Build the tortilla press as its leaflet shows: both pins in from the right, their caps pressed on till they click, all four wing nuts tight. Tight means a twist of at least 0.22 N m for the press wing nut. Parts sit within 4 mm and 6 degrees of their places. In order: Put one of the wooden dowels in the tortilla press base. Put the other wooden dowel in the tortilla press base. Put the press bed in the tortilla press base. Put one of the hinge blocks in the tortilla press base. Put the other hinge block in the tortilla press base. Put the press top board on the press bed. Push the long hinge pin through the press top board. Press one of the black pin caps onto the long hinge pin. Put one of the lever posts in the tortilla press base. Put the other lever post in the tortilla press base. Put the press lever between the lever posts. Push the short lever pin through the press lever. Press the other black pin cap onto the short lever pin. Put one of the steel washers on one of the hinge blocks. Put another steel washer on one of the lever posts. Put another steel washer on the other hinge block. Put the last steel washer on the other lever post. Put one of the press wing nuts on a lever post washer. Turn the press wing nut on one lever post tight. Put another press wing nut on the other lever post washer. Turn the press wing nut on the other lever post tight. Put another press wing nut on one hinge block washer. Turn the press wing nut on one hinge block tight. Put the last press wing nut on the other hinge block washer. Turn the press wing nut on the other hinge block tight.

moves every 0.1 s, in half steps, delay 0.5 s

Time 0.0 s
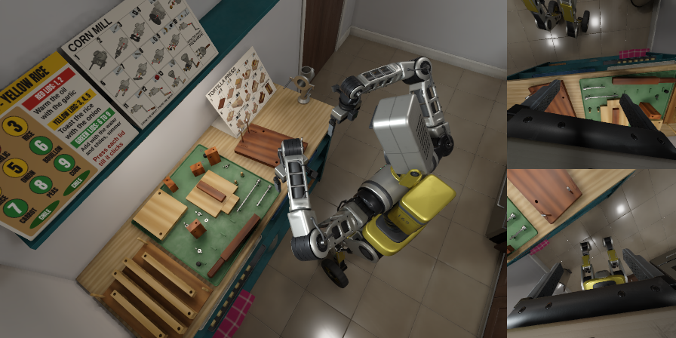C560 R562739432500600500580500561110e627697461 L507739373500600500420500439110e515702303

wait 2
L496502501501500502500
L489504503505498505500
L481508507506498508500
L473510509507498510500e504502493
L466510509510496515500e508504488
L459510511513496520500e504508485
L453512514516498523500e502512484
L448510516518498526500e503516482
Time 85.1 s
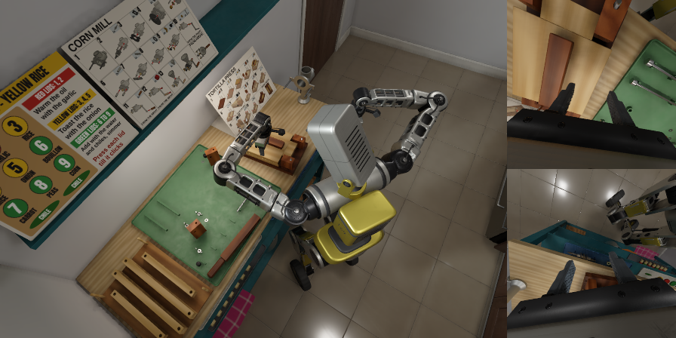C560 R573775449492600496507496400063e646730453 L478787437499600501471501404060e441729372

R394518464501472511500 L457476403498476499500
R393518466503472511500 L457474401498478499500
R393518466503472513500 L457474401498478499500
R394520464503472513500 L457476403498478499500
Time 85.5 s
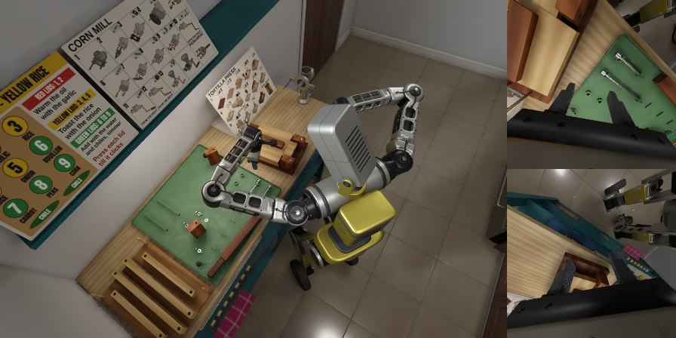C560 R549779440486599492528497404063e624730461 L469781416499600501488501401060e435730348

R394520464503472513500 L457476403498478499500
R397518467503474513500 L460476406498478499500
R414514474504478514500 L470482429498484499500e525530443
R431512480503482511500e470508489 L480488455498490499500e522504460
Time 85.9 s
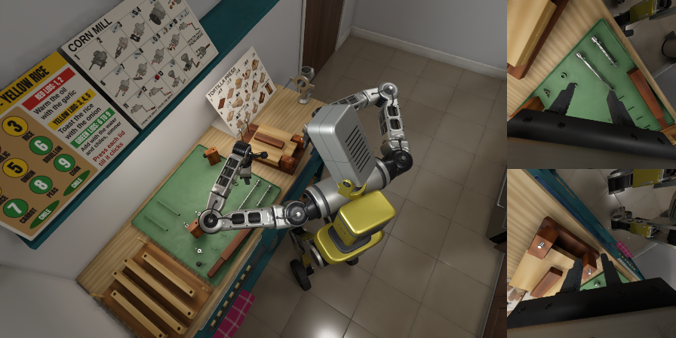C560 R526784432480597490548501413034e601731463 L459776394499600501505501400060e436738325

R440510483502486509500e452508480 L485490467498492499500e520490466
R431512478504484507500 L489494474498494499500e514492473
R413516471506478510500 L494496486e506494487
R407530469505476512500
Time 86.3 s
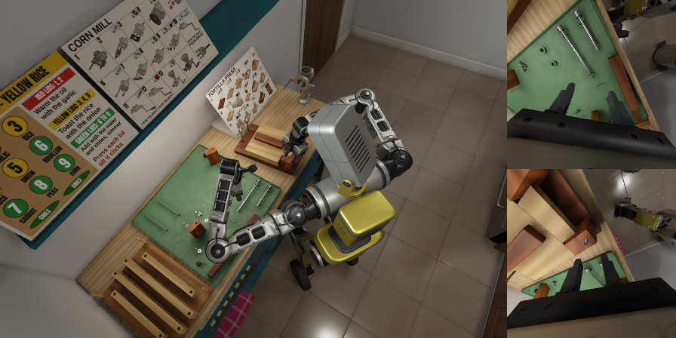C560 R505788425475596486563506423034e586735461 L451771375500600501520501402060e441746310

R416550472505478512500
R439564481504484509500
R469568491
R490554499501498502500
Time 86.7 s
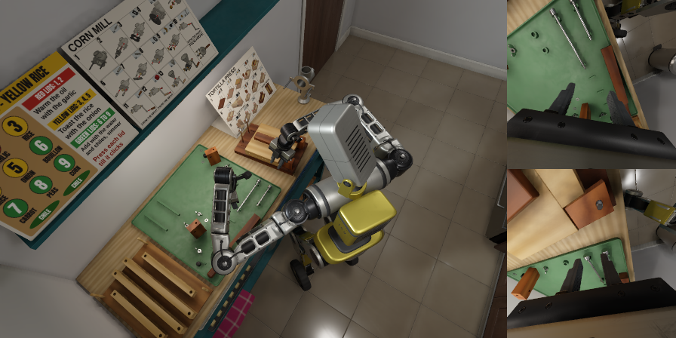C560 R488791419470594484574513434034e569738453 L447769367500600500526500404060e446745302

R498526501501500502500
R500506500
hold
hold
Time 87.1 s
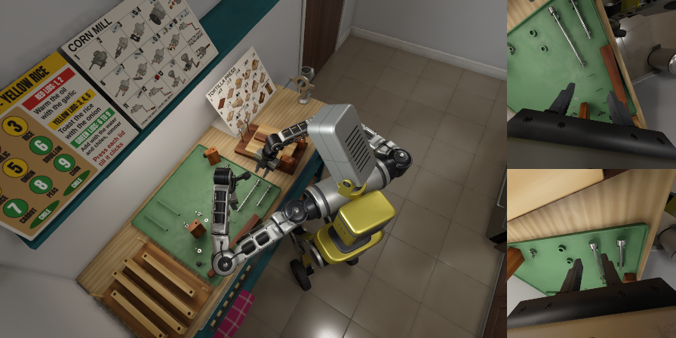C560 R472802413466592482582519446034e559747446 L447769367500600500526500404060e445745302

R499520502
R499540502500502500500
R500538500
R502526501
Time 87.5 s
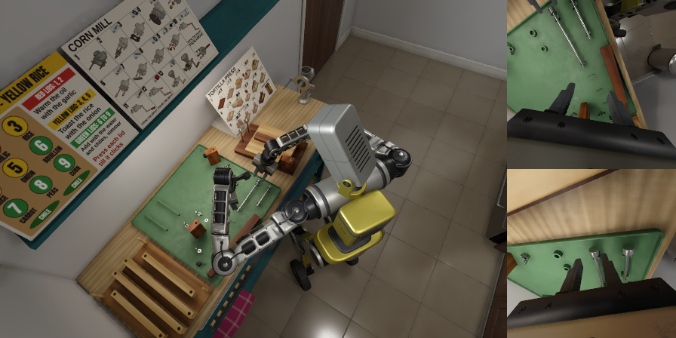C560 R471808413465592483582521446034e559749445 L447769367500600500526500404060e445745302

R502514501
hold
hold
R500500500500500500466
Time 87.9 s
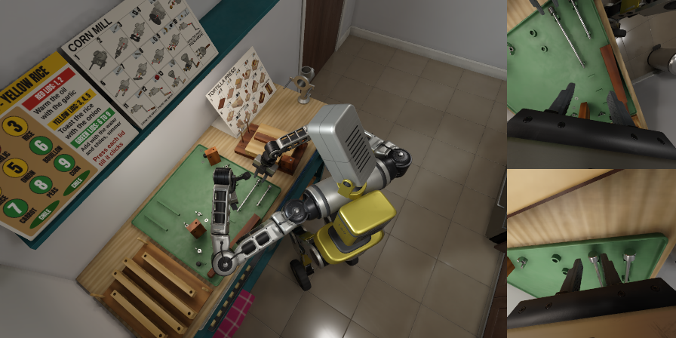C560 R471813413465592483581521445034e558752445 L447769367500600500526500404060e445745302

hold
hold
hold
R500496500 L497504497499498502500
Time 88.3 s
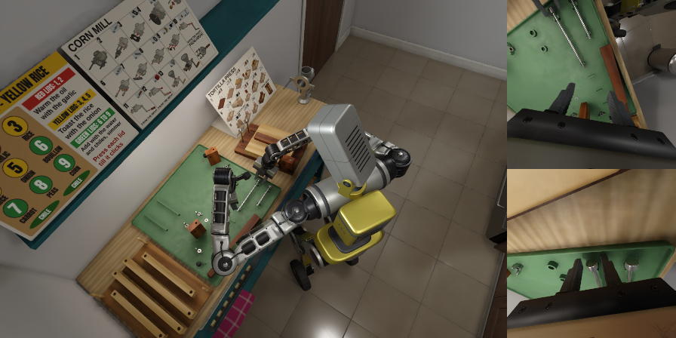C560 R471816413465592483581521445034e558753445 L447769367500600500526500404060e445745302

R500468500 L483516481496496505500
R500436500e501484504 L466530459493492509500e531490455
R501412502e507454510 L452540441492488512500e550476439
R506402508 L444546432489486516500e557464437
R516402523499500502500 L441548431489486518500e559450444
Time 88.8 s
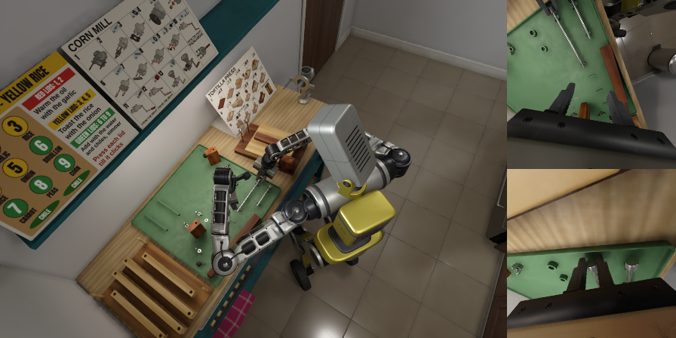C560 R471816414465592483581521445019e558753445 L447769367500600500526500404060e446745302

R530414542500498506500 L441546431491486518470e556452456
R545438561504496509500 L441546429490486520500
R556464574505496512500 L441548429490486520500
R558484581506498514500 L441548431493486519500
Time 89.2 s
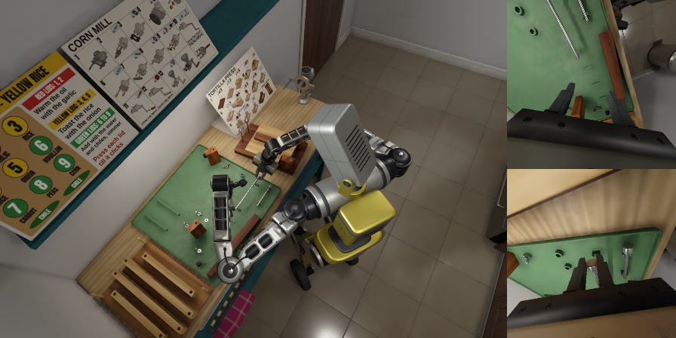C560 R472801414465592483581521445019e560744447 L439776357493600494534497406060e455741290

R561494584506498514500 L441548431493486519500
R561498584505496512500 L441548429492486521500e518500488
R561500584505496512500 L441548429492486521500e510504493
R561500584507498512500 L442548432495486519500e505504497
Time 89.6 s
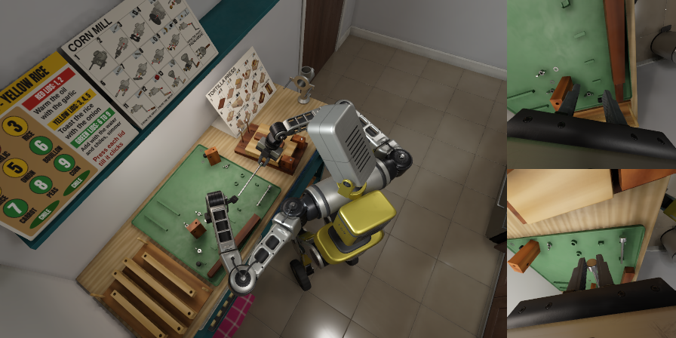C560 R480784425460590485581527447019e573738456 L426787341480597485544495410030e466733283

R561500584507498512500 L445548437495486519500e501506498
R561498584505498512500 L461548456496490513500
R561498584505498512500 L479544478498496508500
R563498586507498510500 L491526493
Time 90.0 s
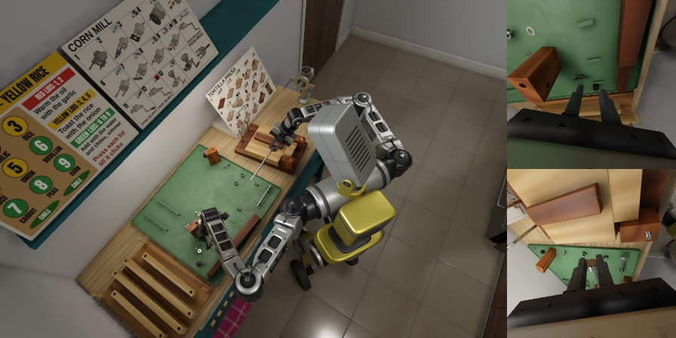C560 R492783441452587487579536450019e589740462 L414796327470593477553496415030e469732280

R563498584507498510500 L498508499
R561498584507498512500
R561498584507498512500
R561498584507498512500
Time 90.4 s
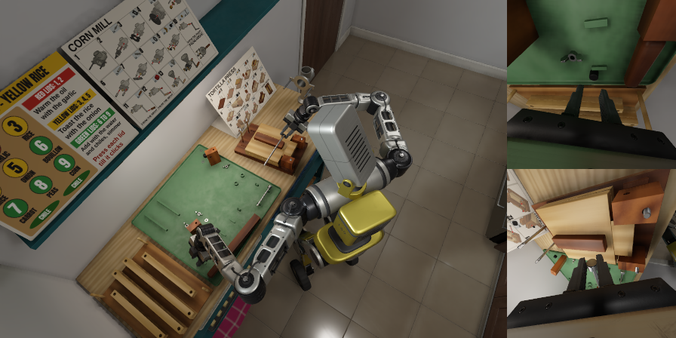C560 R507782462443582491575547454019e613745465 L402808313461587470561500421030e468733281

R561498584509498513500
R561502584509498513500
R561508584509498511500e526508491
R555526576509500511500
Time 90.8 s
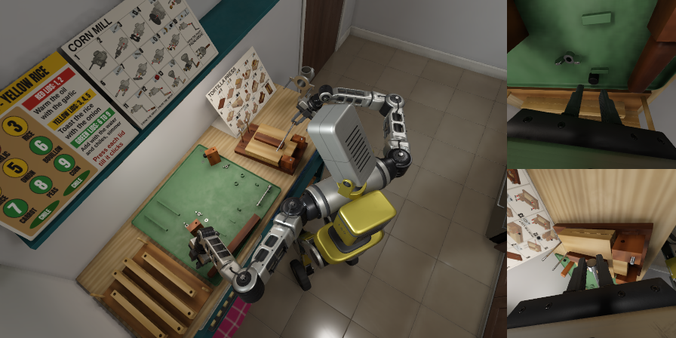C560 R522782481436577494572556459019e626749462 L402810313460586469561500421030e468733281

R548546566507500510500
R534570547504500507500
R521582529501500502500
R509576513
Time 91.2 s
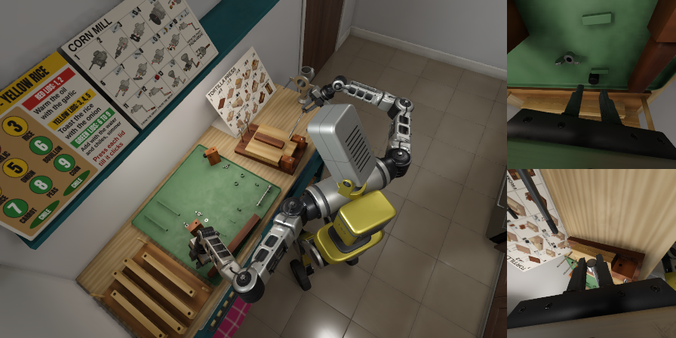C560 R536782500429571498567565464019e634752460 L402810313460586469561500421030e468733281

R503562503
R501536498
hold
hold
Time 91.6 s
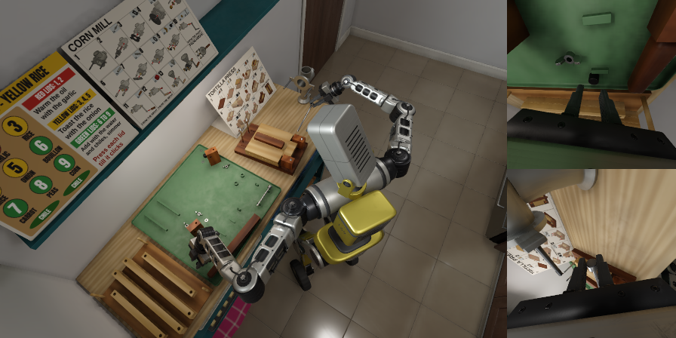C560 R545795512425566500562571467019e634759459 L402810313460586469561500421030e468733281

hold
L502518501
L502534501
L500532500
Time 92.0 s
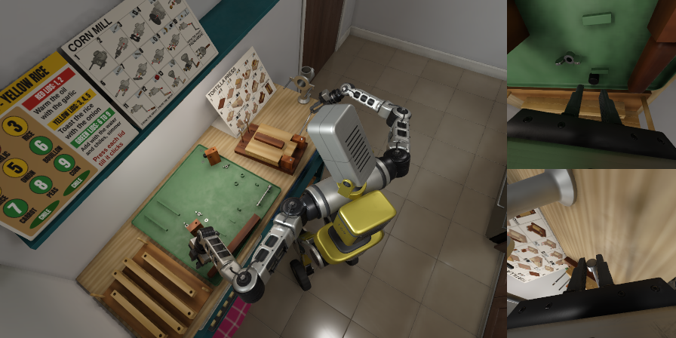C560 R546806513425566501562571467019e633763458 L402810313460586469561500421030e468733281

L499522502
L500512500
hold
hold
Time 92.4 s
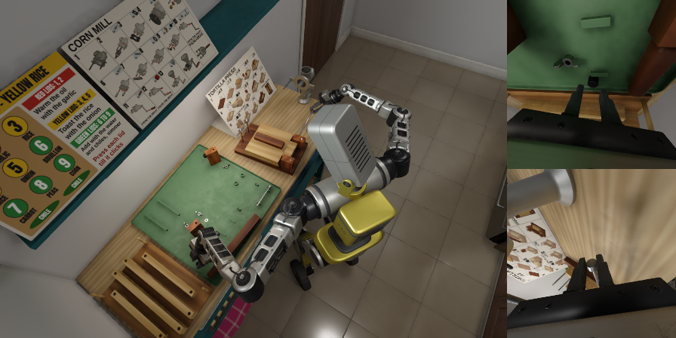C560 R546806513425566501563571467019e633763458 L402814313460586469561500421030e467734282

L500500500500500500470
hold
hold
hold
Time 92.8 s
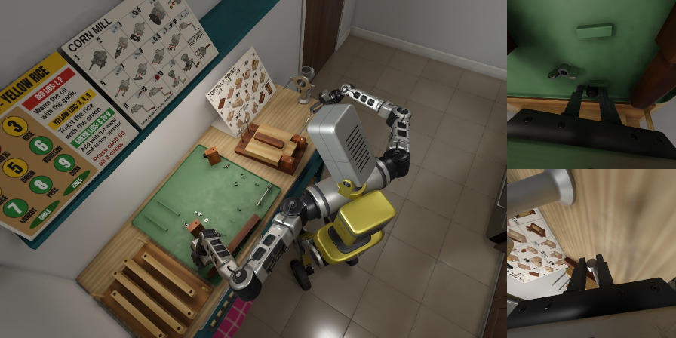C560 R546806513425566501563571467019e633763458 L402817313460586469561500421030e465734282

L501494502
L505468505e513498491
L513444512502498499500e520492489
L532454534513494491500e518500488
L552478558523490484500
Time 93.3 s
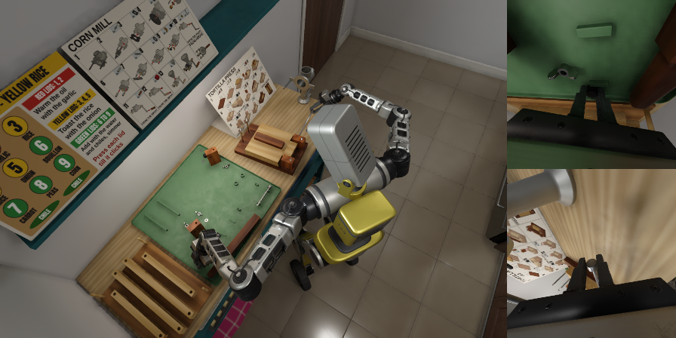C560 R546806513425566501563571467019e633763458 L402817313460586469561500421019e465734282

L562494574529488479500
L569500580529486477500e496514501
L573502581529486477500e493518504
L573504581527486477500e491520504
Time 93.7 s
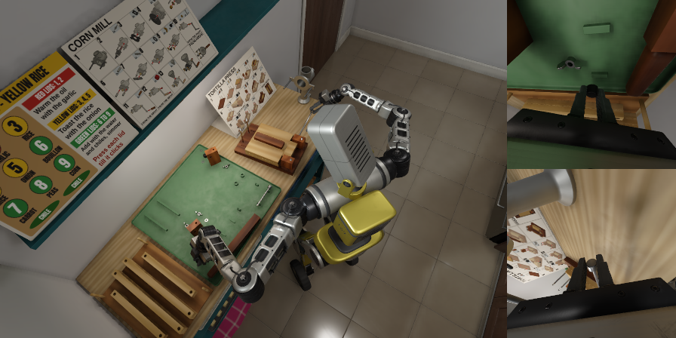C560 R546806513425566501563571467019e633763458 L406808317463589472563502422019e469734280

L571502580525486476500e486520506
L571502580525486476500e486518506
L573502581526486474500e482514512
L573500581526486474500e482516512
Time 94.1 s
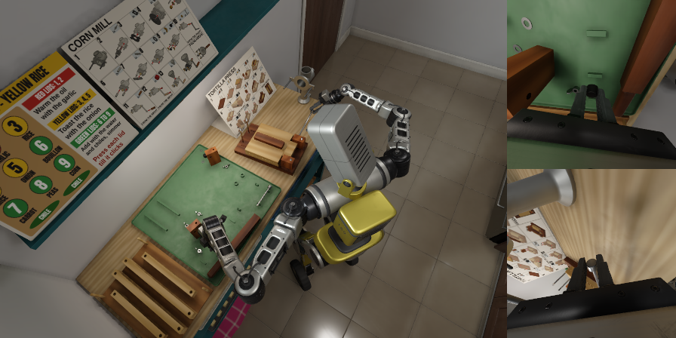C560 R546806513425566501563571467019e633763458 L421807334480597490571507430019e469736280

L571498580524486474500e480516513
L571498580523486471500e474516520
L571498580523486471500
L571498580523486471500
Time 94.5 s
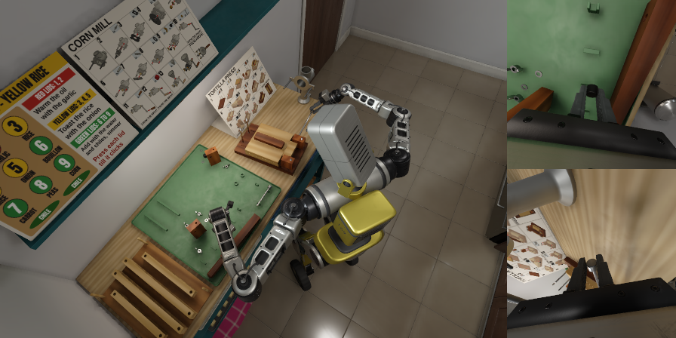C560 R546806513425566501563571467019e633763458 L437808352499600508580506440019e465740282

L571496578521488471500
L571496580521488471500
L571496580519488470500
L569494578519488468500
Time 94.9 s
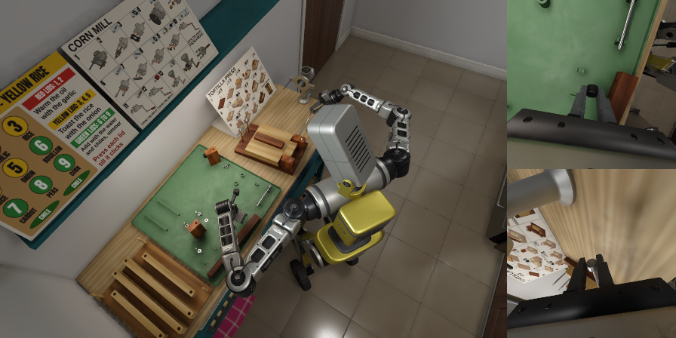C560 R546805513425567501563571467019e633763458 L453807370517595526586498449019e460743286

L569494578519490468500
L569494578518490468500
L569494580518490468500
L569494580518490468500
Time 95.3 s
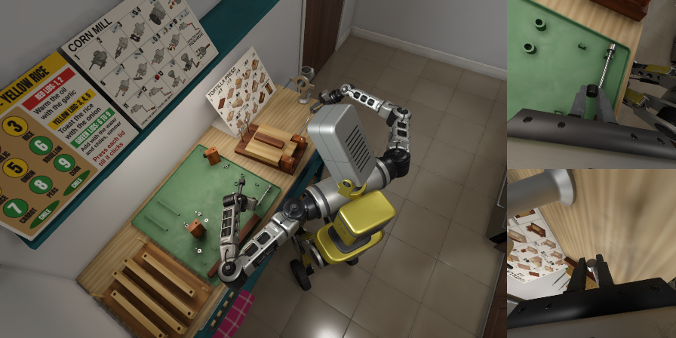C560 R546806513425567501563571467019e633763458 L469807388535584542589485457019e451745294

L569494578516492467500
L565496572516494467500
L550504558511494474500e478516577
L534512541509496484500e488520557
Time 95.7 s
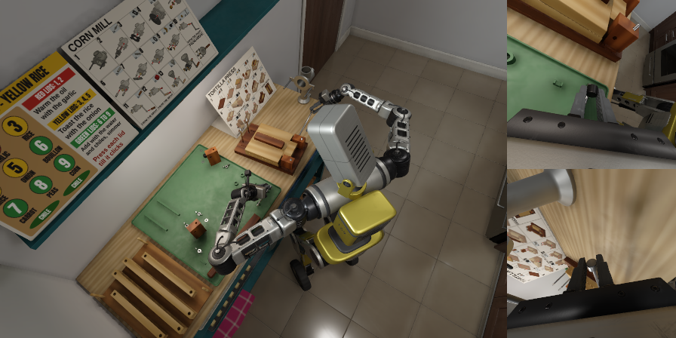C560 R546806513425567501563571467019e633763458 L484805405550567555586468460019e442746308

L517508521507498491500e495516526
hold
L500500500500500500500
hold
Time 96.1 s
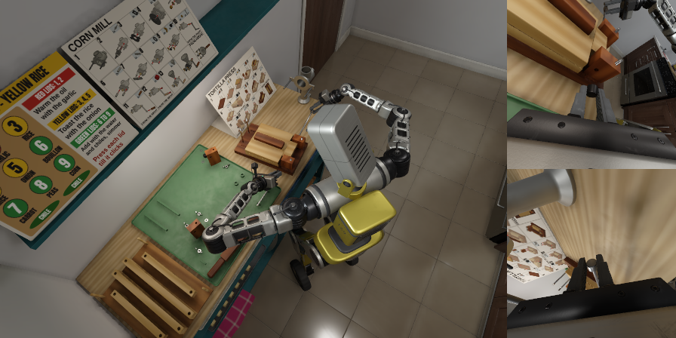C560 R546806513425567501563571467019e633763458 L499805420561547564578452461019e435749326

hold
R496500493
R490500483498498501500
R486500475
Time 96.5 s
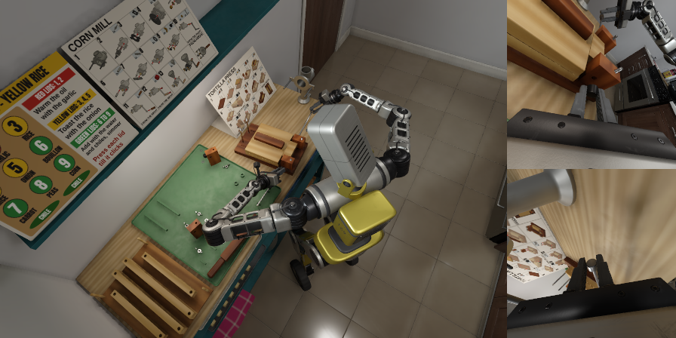C560 R546805513425566501563571467019e633763458 L501806423562543565577450460019e435752330

R483498470
R483500464
R482500462
R482498462
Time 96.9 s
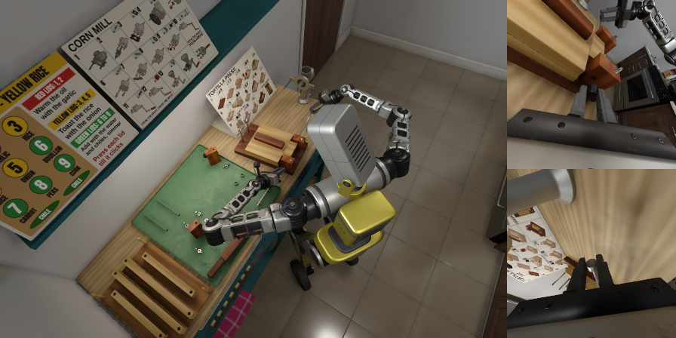C560 R545806511425566500563571467019e634763458 L501806423562543565577450460019e435752330

R480498461
R477498456
R474500451
R473500449
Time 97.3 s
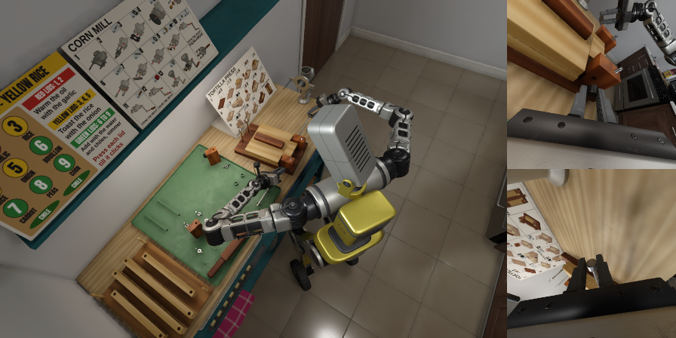C560 R541806504425566500563571467019e636763457 L501806423562543565577450460019e435752330

R473498449
R475498449
R476500452e497492503
R480500461e497490503
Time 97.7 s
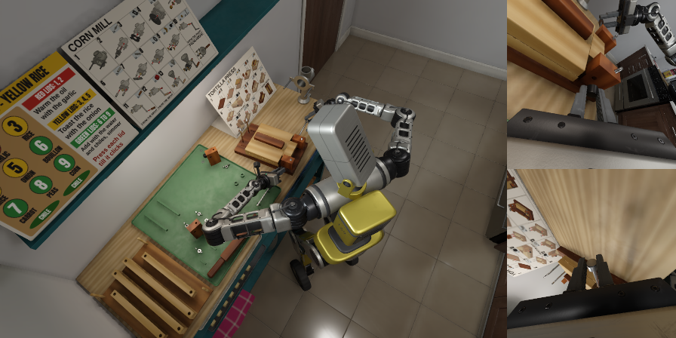C560 R537806496425566500563571467019e638763456 L501806423562543565577450460019e435752330

R482500468
R480500461
R478500454
R480500459
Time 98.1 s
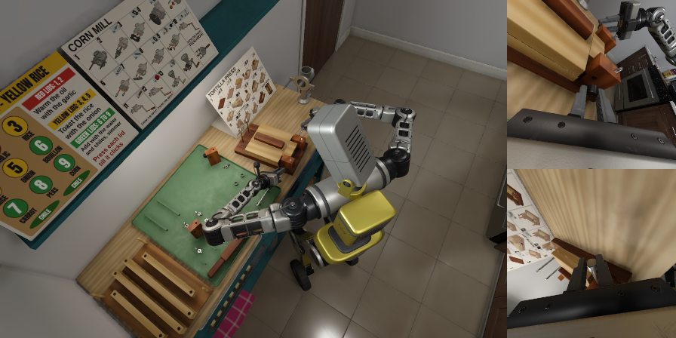C560 R530806483425566500563571467019e638762457 L501806423562543565577450460019e435751330

R485500471
R492500485
hold
hold
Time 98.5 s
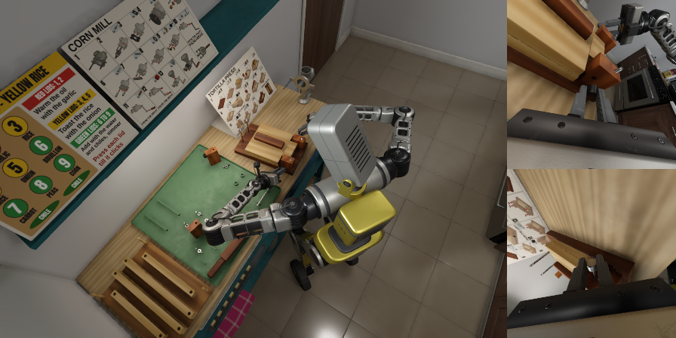C560 R525806475425566500563571467019e636761457 L501806423562543565577450460019e435751330

hold
L504500509
L510500517
L511502520
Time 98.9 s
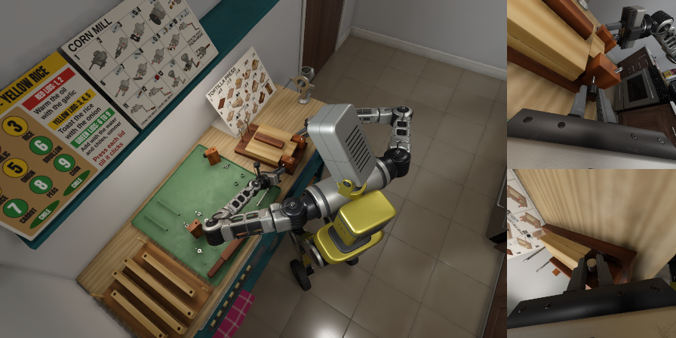C560 R523806471425566500563571467019e635761458 L501806423562543565577450460019e435751330

L509500519
R497498495 L508500517
R496498491 L507500512
R492498483 L507500512
R491500481 L508500515
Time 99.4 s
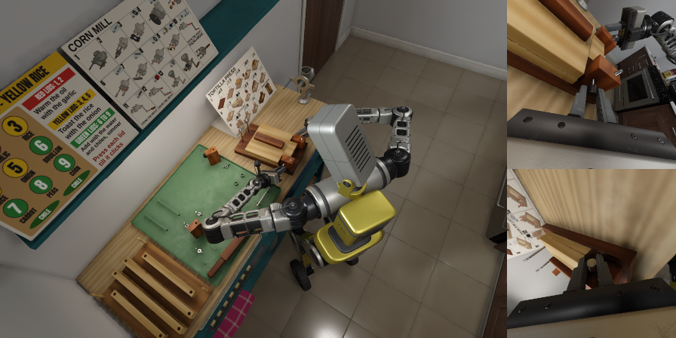C560 R523806471425566499563571467019e635761458 L502806425562543565577450460019e434751334

R489500480
R489500480
R492498485 L504500507
R496498493 L502500501
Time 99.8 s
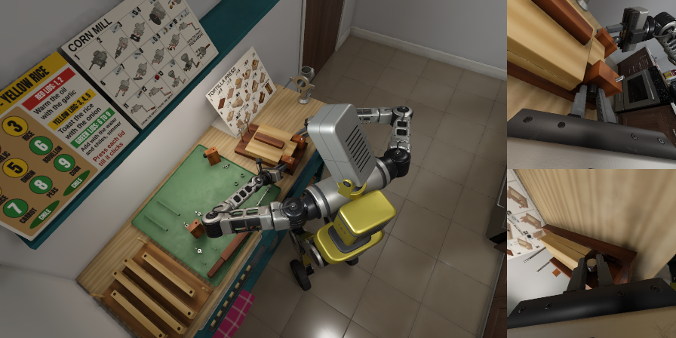C560 R524805471425567501563571467019e635761458 L503806428562544565577450460019e434751337

R499500498 L499500496
R501500504 L496500493
R504498507 L496500493
hold
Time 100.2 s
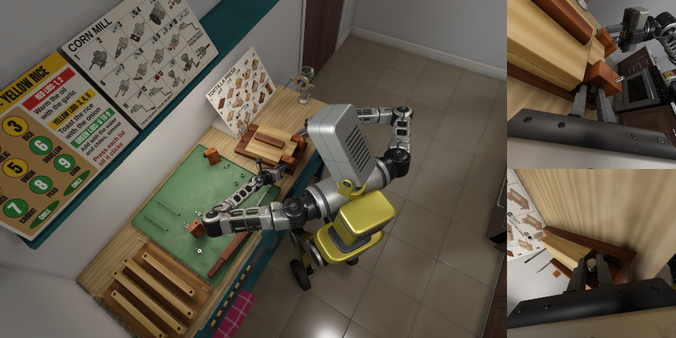C560 R524806471426567502563571467019e635761458 L503806428562544565577450460019e434751338

hold
R504500509502502499515 L497500495498500499511
hold
R503500503
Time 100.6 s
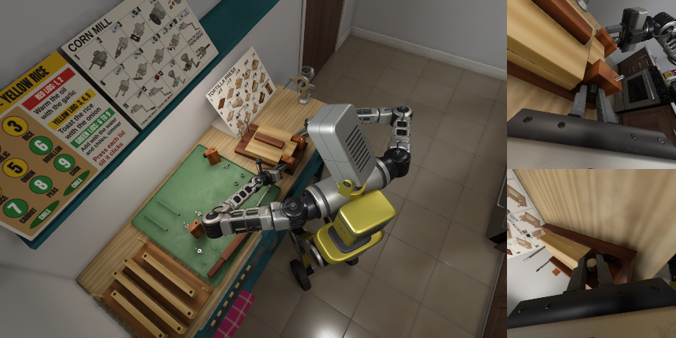C560 R523805470425566499563571467019e635761458 L503806428562543565577450460019e434751336

L501500498
R513490499 L491494489
R532470499 L475482472
R557456495498502493500 L454474456501502504500
